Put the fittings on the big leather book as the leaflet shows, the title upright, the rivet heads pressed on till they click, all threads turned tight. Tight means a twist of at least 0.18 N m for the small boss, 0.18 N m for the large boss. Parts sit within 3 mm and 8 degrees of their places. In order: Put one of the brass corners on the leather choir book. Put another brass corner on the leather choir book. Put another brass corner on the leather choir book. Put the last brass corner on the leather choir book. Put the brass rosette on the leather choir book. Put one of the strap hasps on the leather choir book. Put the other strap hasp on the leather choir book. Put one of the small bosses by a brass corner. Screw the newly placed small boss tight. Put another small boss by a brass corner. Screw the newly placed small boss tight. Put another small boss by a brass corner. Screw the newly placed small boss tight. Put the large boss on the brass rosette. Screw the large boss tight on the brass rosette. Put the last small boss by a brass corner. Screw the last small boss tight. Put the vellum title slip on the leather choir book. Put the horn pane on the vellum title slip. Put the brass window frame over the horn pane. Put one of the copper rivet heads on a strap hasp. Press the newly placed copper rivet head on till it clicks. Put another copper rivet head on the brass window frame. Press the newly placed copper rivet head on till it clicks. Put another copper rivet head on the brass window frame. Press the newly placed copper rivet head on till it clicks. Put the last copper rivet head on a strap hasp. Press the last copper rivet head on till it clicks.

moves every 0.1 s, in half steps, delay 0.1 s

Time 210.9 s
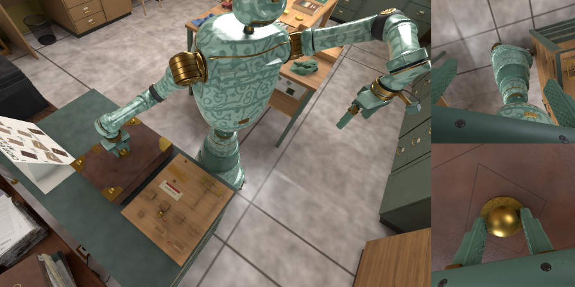C557 R407732382500600501571499570043e447687441 L627630362500600500409500458110e652582429

R500500502500492500500
R500500502500452500500e502500500
R500498500500408500500
R500498500500388500500e496494504
R500500500500384500500
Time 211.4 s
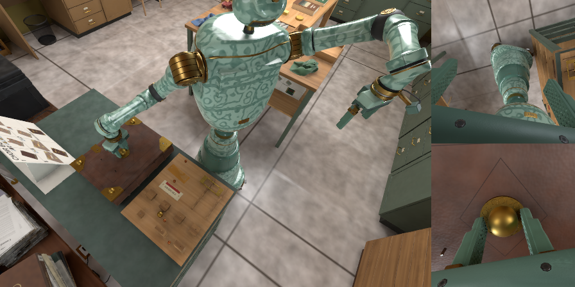C557 R407731382500600501543499591043e447686441 L628630362500600500409500458110e652582429

R500500500500384500500e496496504
R500500500500382500500
R500500500500384500500e493494505
R500498502500384500500
R500498500500384500500e496496504
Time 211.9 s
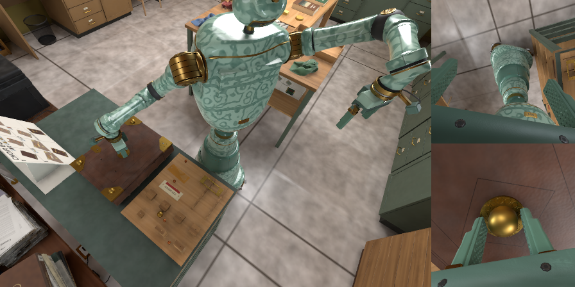C557 R408732382500600501431499573043e445685442 L628630362500600500409500458110e652582429

R500500500500384500500
R500500500500384500500e498496502
R500500502500384500500
R500500502500384500500e498496504
R500500500500384500500
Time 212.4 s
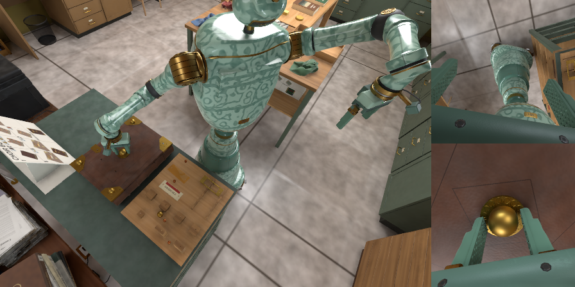C557 R407732382500600502404501473043e443683443 L628630362500600500409500458110e652582429

R500498500500384500500e496496502
R500498500500384500500
R500500500500384500500e498496504
R500500500500384500500
R500500500498384500500e500498504
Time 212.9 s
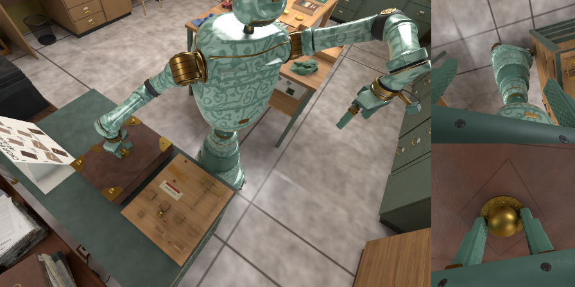C557 R407731382500600502469502405043e442682444 L628630362500600500409500458110e652582429

R500500500498384500500
R500500500500384500500e498498504
R500498500500384500500
R500498500500384500500e500496504
R500500502500388500500
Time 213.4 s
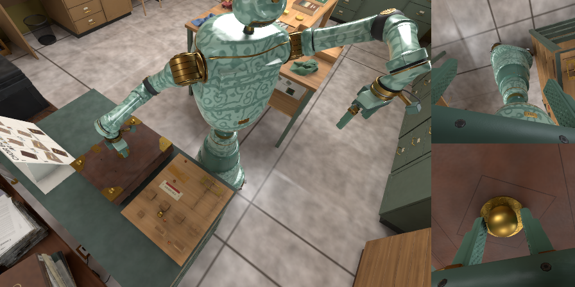C557 R407731382500600502577501436043e441680445 L628630362500600500409500458110e652583429

R500500502500416500500
R500500500500450500460e502500502
R500498500498476500460
R500500500498492500465
R500500500500500500500
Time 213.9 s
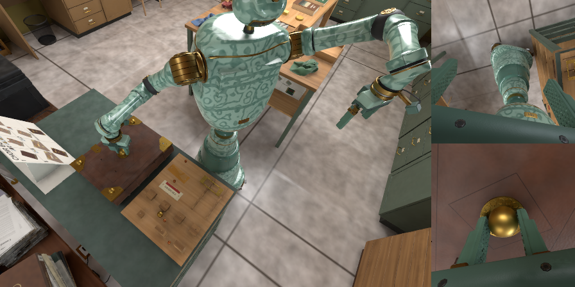C557 R407732382499600501599501486035e441679445 L627630362500600500409500458110e652582429

R500500500500510500500
R500500500500550500500
R500500500500592500500e502506498
R500500500500612500500
R500500500500616500500e507508495
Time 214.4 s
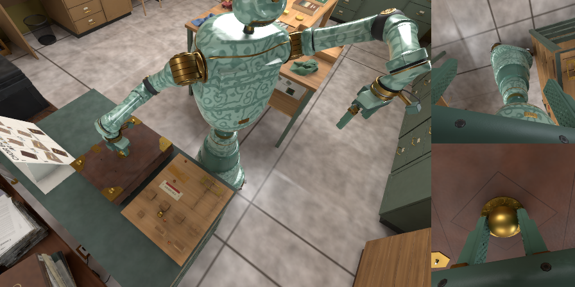C557 R407732382500600501582501443035e441680445 L627630362500600500409500458110e652582429

R500500500500616500500
R500500500500616500500e507508495
R500500500500616500500
R500500500500616500500e506508497
R500500500500616500500
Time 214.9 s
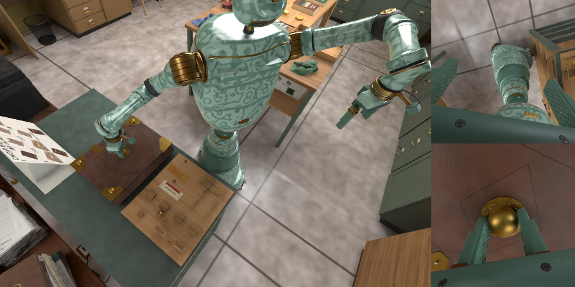C557 R408732382500600502488502401035e442681444 L628630362500600500409500458110e652582429

R500500500500616500500e506508497
R500500502500616500500
R500500502500616500500e506508497
R500500502500616500500
R500500502500616500500e509508495
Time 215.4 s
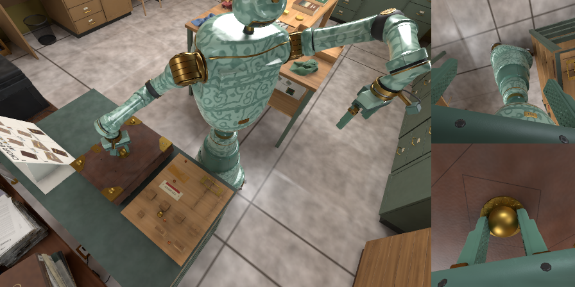C557 R408732382500600502407501464035e443683444 L627630362500600500409500458110e652582429

R500500502500616500500
R500500502500618500500e507506495
R500500502500618500500
R500500502500616500500e509508495
R500500502500616500500
